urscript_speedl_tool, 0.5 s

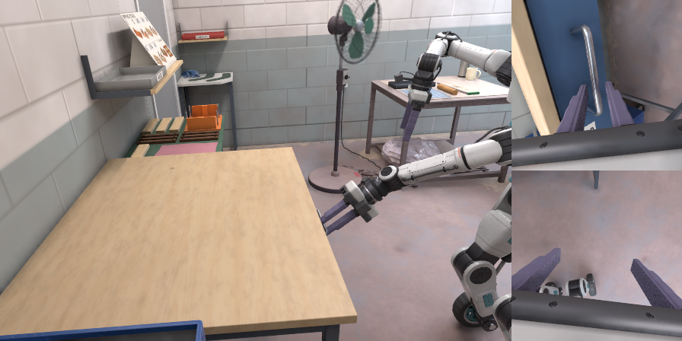R 548 477 1287, -16 99 5, 29 0 96, 128. L 176 653 927, -79 61 -5, 61 79 4, 32. Base. Camera 694, -2 43 90, 100 5 0

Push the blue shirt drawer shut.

speedl(in_tool([0.000, 0.000, 0.000, 0.00, 0.00, 0.00]), a=5) # right
rq_move(0) # right
speedl(in_tool([0.001, -0.002, -0.057, 0.00, 0.00, 0.00]), a=5) # left
rq_move(192) # left
set_base([0.000, 0.000, 0.000])
